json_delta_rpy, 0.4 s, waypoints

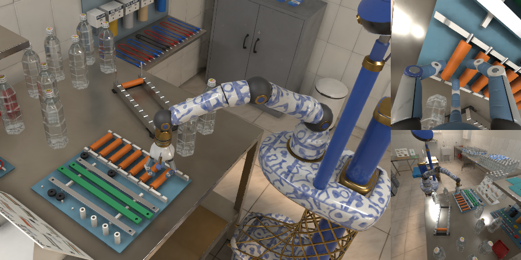R 451 458 68, 0 1 -100, 100 0 0, 45, tips 0 -30 147, 27 16 147, -26 15 147. Base. Camera -167 1300 1200, 38 -65 -66, -82 -57 9

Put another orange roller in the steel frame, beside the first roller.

{"arm": {"position": {"x": 5.0, "y": -1.3, "z": -36.7}, "rotation": {"roll": 0.0, "pitch": 0.0, "yaw": 0.5}, "grip": 0.38, "thumb": {"thumb_x": 0.0, "thumb_y": -5.0, "thumb_z": 0.0}, "index": {"index_x": 3.0, "index_y": 2.0, "index_z": 0.0}, "middle": {"middle_x": -4.0, "middle_y": 2.0, "middle_z": 0.0}}}
